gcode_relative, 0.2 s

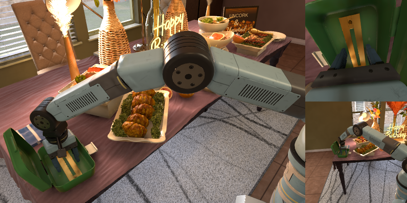R 955 348 17, 0 0 -100, 42 91 0, 59. Camera 426 677 644, 38 -73 -57, -90 -44 -3

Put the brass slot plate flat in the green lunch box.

G91 G1 X-0.7 Y0.7 Z22.9
